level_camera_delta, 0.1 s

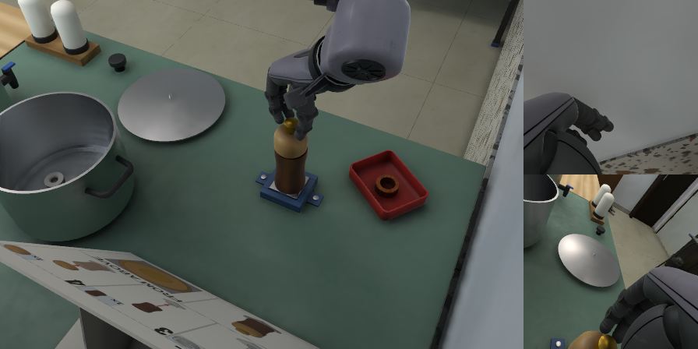R 32 488 490, 0 100 0, -53 0 85, 26, tips 16 26 125, 22 68 126, 5 67 125, -11 40 66, -27 38 60. L 339 440 751, 0 100 0, -99 0 15, 96, tips 15 12 123, 26 -105 124, 5 -106 125, -16 -106 122, -40 -102 103. Base. Camera 644, -2 78 63, 100 2 0

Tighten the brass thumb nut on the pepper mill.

R500500500500500500497t499503500i500497500m500499501r500500500l500500499 L500500500 B500500500
